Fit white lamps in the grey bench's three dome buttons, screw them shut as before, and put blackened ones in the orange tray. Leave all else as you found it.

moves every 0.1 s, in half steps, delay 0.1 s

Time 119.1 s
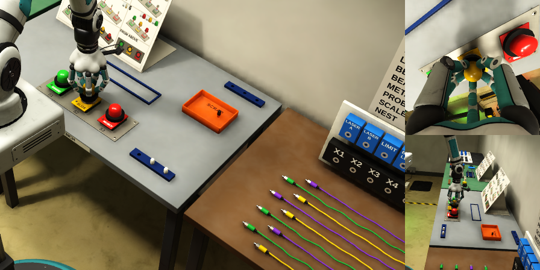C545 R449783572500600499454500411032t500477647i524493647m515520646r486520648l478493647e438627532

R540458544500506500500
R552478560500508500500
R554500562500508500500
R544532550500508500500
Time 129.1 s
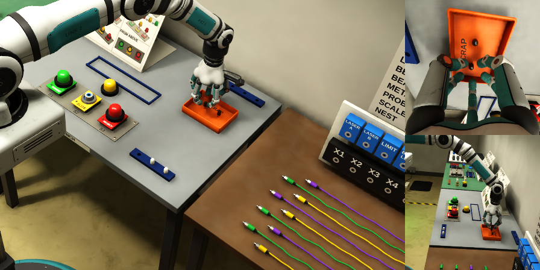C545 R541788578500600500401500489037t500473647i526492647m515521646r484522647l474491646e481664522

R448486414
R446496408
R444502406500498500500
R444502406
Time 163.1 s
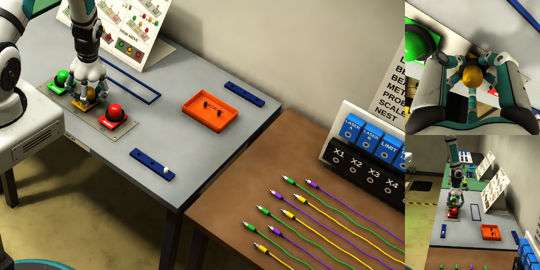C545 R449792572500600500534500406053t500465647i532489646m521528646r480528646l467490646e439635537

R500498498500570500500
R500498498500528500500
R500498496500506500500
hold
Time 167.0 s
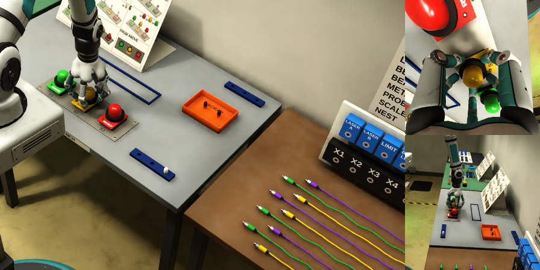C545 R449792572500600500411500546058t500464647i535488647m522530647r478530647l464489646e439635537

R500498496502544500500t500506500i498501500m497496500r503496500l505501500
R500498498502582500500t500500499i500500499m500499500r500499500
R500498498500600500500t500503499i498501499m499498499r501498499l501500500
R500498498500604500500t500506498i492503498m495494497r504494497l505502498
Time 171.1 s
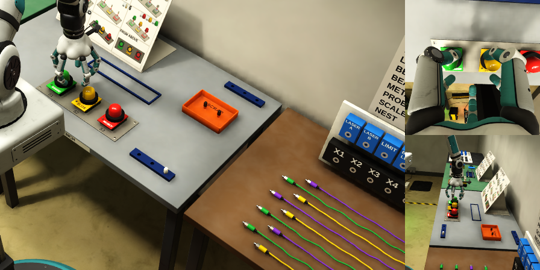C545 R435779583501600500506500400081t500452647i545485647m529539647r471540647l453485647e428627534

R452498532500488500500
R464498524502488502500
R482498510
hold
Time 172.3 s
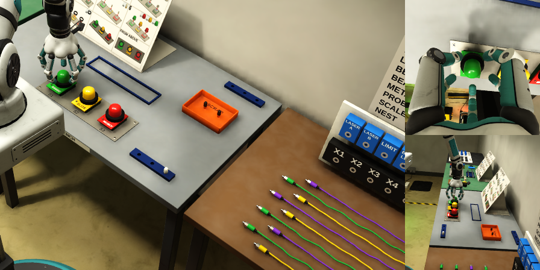C545 R427789588500600499514499401070t500458647i541487647m526535647r474536647l458486647e423636540

R500528498t500507500i495501500m497496500r503495500l505502500
R500512496t500507500i495502500m497496500r504495500l505501500
R500502496t500507500i495502500m497496500r504495500l505501500
Rt500501499i495502500m497496500r504495500l505501500
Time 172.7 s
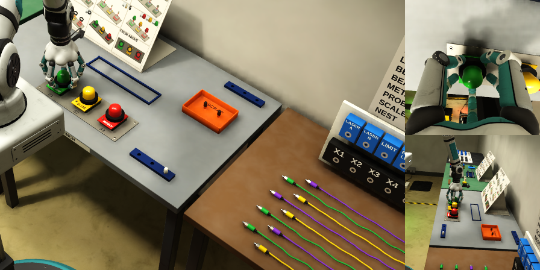C545 R427793588500600500514500401057t500465648i536488647m523531647r478530647l463488647e423639542

R500498496500498500500i495502500m497496500r504495500l505502500
Ri499500500m497496500r500499499l505502500
Rt500504499i497501499m498498499r503497498l503501499
Rt500510497i489504496m494493496r507491496l509504496
R500498498500498500500t500514495i482506493m490487493r511485493l516506493
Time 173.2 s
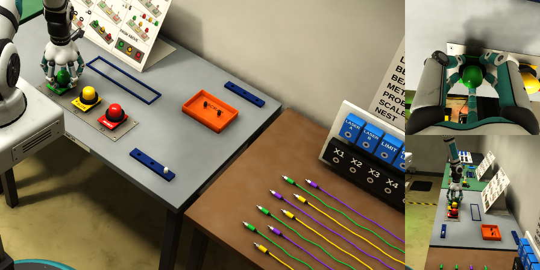C545 R427793588500600500515500401053t500466647i534489647m520528647r480528647l467489647e423639542

Rt500515494i481507492m489485492r512483492l518506492
R500498496500496500500
R500496496500480500500l517507493
R500496496500458500500m491485493
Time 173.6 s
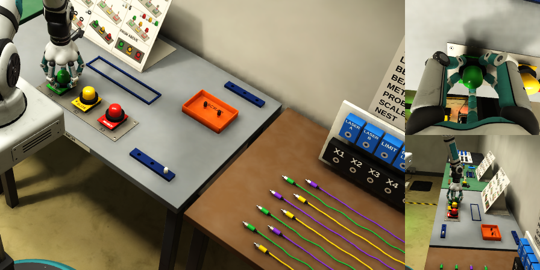C545 R427793588500600499518499402050t500467646i532489646m519528646r480527647l468488646e423639542

R500496496500428500500
R500496496500404500500
R500496496500394500500
R500496496500394500500
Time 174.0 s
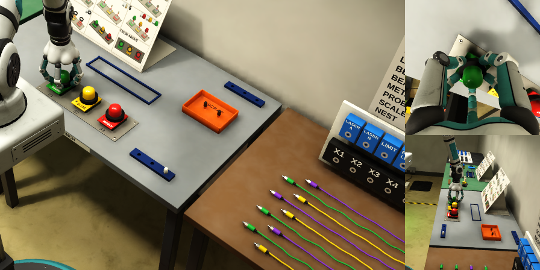C545 R427793588501600500569499428050t500467646i532489646m520528646r480527647l468489646e423639542

R502496498500394500500
R502496498500396502500
R500496498500398502500
R500496498500398500500m491484493l516508493
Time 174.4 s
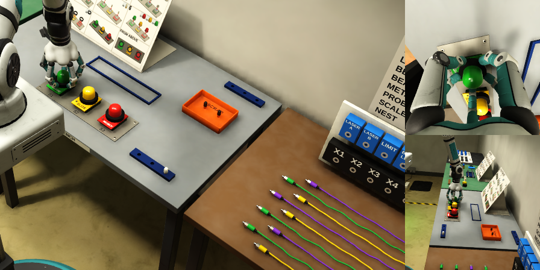C545 R427793588500600500599500489050t500467646i532489646m520527646r480527647l468489646e423639542

R500496498500398500500
R500496498500398500500
R500496498500398500500
R500496498500398500500
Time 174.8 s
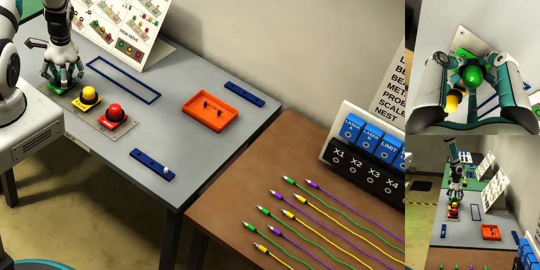C545 R427793588500600500573500568051t500467646i532489646m520527646r480527647l468489646e423639542

R500496498500398500500
R500496498500398500500
R500496498500398500500
R500496498500400500500
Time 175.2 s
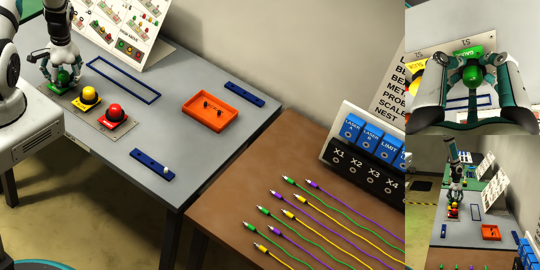C545 R427793588500600500515500599051t500467646i532489646m520527646r480527647l468489646e423639542

R500496498500400500500
R500496498500398500500
R500496498500398500500
R500496498500398500500
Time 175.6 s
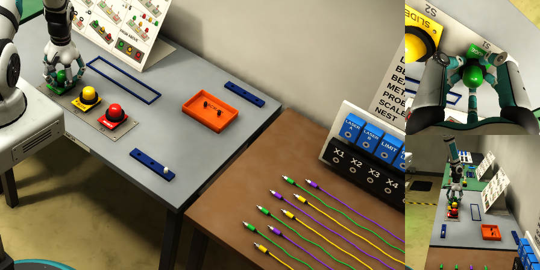C545 R427793588500600500442500582050t500467646i532489646m520527646r480527647l468489646e423639542

R500496496500396500500
R500496496500396500500
R500496496500394500500
R500496496500392500500
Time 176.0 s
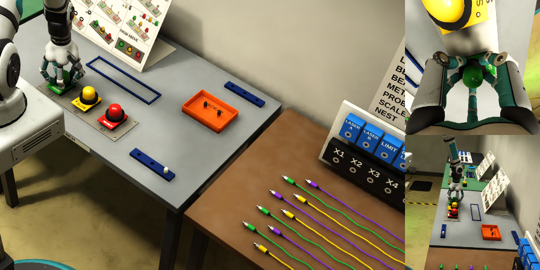C545 R427792589500600500400500508051t500467646i532489646m520527646r480527647l468489646e424639542

R500496496500392500500
R500496496500394500500
R500496496500394500500t500513495i482508492m491484493r511483492
R500496496500394500500
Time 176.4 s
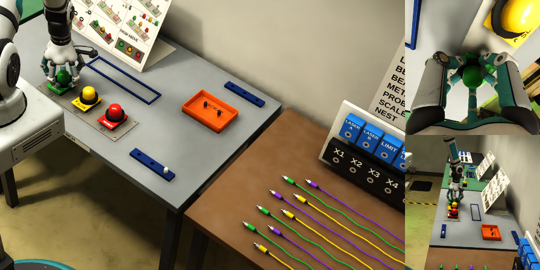C545 R427792589500600500419500441050t500467646i532489646m520527646r480527647l468489646e424639542

R500496496500406500500
R500496496500446500500
hold
hold
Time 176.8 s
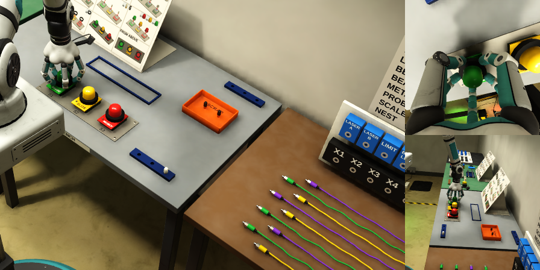C545 R427792589500600499470499405051t500467646i532489646m520527646r480527647l468489646e423639542

Rt500512496i484507493m492485494r510485493l515507494
Rt500505498i492503497m496493497r505493497l507503497
Rt500500499i500500501m499500500r500500501l500500501
Rt500499500i501500500m500501500r500501500l499500500
Rm501501500r500501500
R500498498500510500500t500500499i501500499r500501499l500500499
R500498498502546500500t500499499i501500499m501501499r499501499l499500499
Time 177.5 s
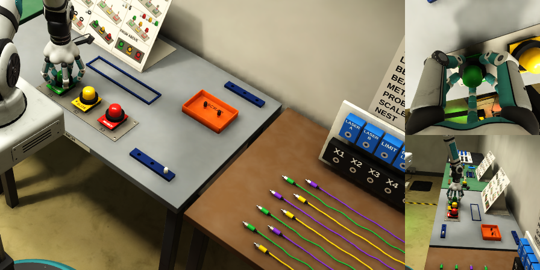C545 R427792588500600499469499405055t500465647i534488647m521529646r479529647l466488647e423639542

R500498496502584500500t500495500i504499500m503504500r496504500l496499500
R500498496500602500500t500495500r496504500
R500498498500604500500i503500500r498502500
R500498498500604500500t500499500m500501500
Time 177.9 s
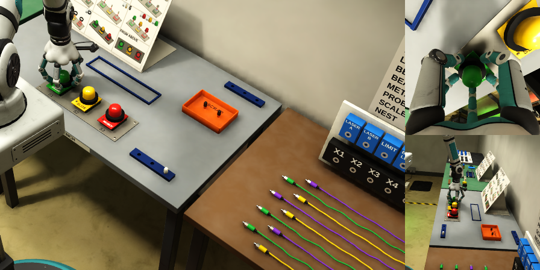C545 R427792588500600500419500441064t500460646i537487647m523532646r476532647l463488646e423639542

R500498498500604500500
R502498498500606500500
R500498498500606500500
R500498498500604500500
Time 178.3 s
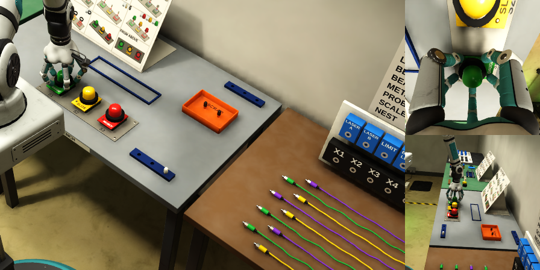C545 R427792588500600500401500516064t500459646i538488646m523533646r476533647l462488647e424639542

R500498498500604500500
R500498496500606500500
R500498496500606500500
R500496498500604500500
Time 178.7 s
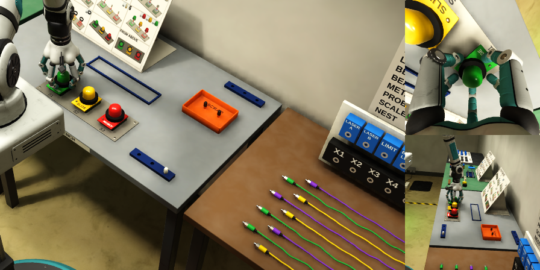C545 R427792588500600500442500581064t500459646i538488646m523533646r476533647l462488647e423639542

R500496498500604500500
R500498498502604500500
R502498498502606500500
R502498496500606500500
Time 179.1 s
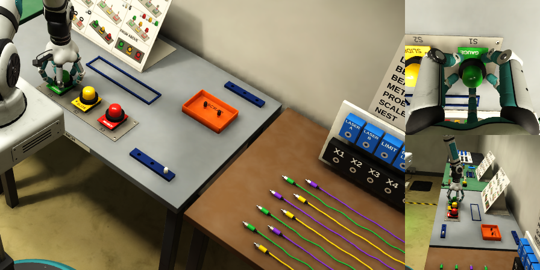C545 R427792588500600500507500600064t500459646i538488646m523533646r476533647l462488647e423639542

R500498496500604500500
R500498498500604500500
R500498498500606500500
R500498498500606500500
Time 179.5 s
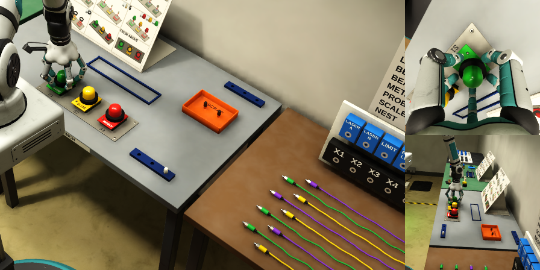C545 R427792589500600500582500557064t500459646i538488646m523533646r476533647l462488647e423639542

R500498496502604500500
R500498496502604500500
R500498498500604500500
R500498498500602500500
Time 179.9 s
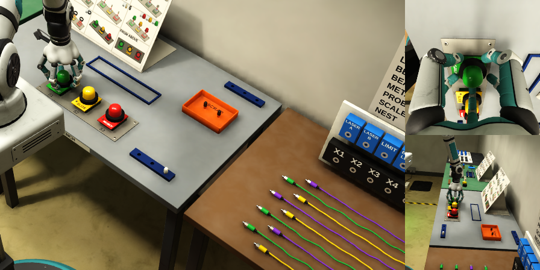C545 R427792588500600500598500482064t500459646i538488646m523533646r476533647l462488647e423639542

R500498498500570500500
R500496498500528500500
hold
hold
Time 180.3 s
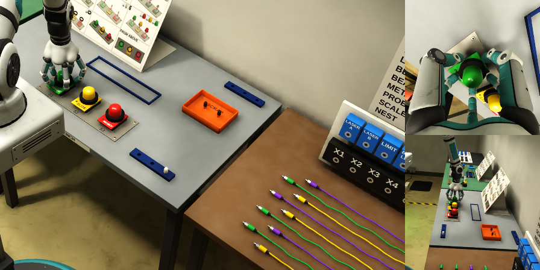C545 R427792588500600499583499444064t500459646i538488646m523533646r476533647l462488647e423639542

Ri499500500r501499500l501500500
Rt500504500i496501500m498497500r503496500l504502500
Rm498496500
R500498496502492500500t500504500i496501500m498496500r503496500l505502500
R500498496502454500500t500504500i496501500m498496500r503496500l505501500
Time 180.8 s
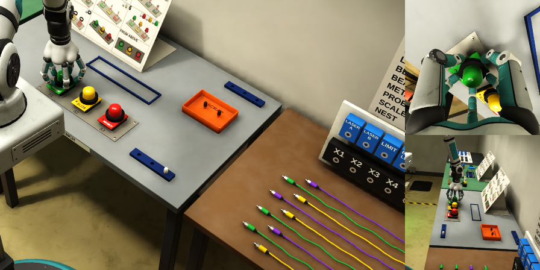C545 R427792589500600500583500445057t500463646i535489646m522530646r479529647l466489647e423639542

R502498498500416500500t500504500i496501500m497497500r503496500l505501500
R502498498500398500500t500501500i499500500m499500500r501499500l501501500
R500498498500394500500t500503498i495502498m497496498r505495497l506503497
R500498498500394500500t500504498i494502498m497495498l507503497
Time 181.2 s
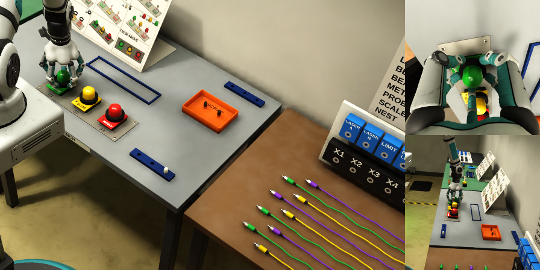C545 R427792588500600500600500503054t500465647i534489647m520529647r479528647l467489647e423639542

R500498498500396500500
R500498498500396500500i494501498
R500498498500394500500
R500498498500394500500
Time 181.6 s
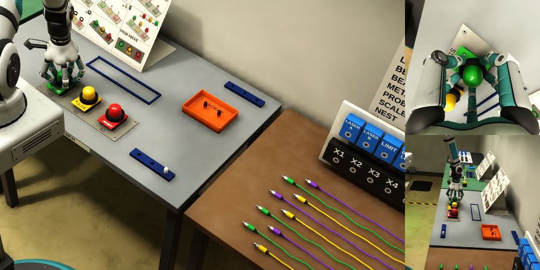C545 R427792588500600500575500566053t500465646i533490646m520528646r479527646l468489646e423639542

R500498498500394500500
R500498498500394500500
R500498498500396500500
R500498496500396500500
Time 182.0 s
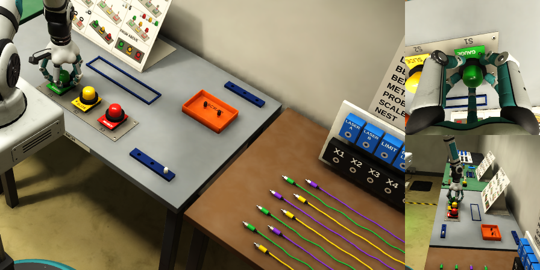C545 R427792588500600500505500600053t500465646i533490646m520528646r479527646l468489646e424639542

R500498496500394500500
R500498496500394500500
R500498496500394500500
R500498496500394500500
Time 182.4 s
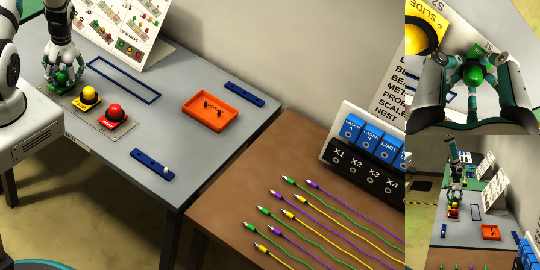C545 R427792589500600500426500567053t500465646i533490646m520528646r479527646l468490646e424639542

R500498496500396500500
R500498496500396500500
R500498496500394500500
R500498496500394500500
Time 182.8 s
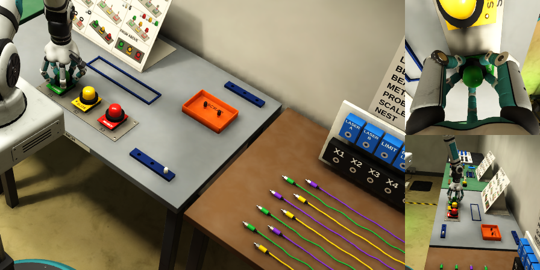C545 R427792589499600500400499504053t500465646i533490646m520528646r479527646l468490646e424639542

R500498496502394500500i494500498m497495498r506496498l506503498
R500498496502394500500
R500496496500396500500
R500498496500398500500
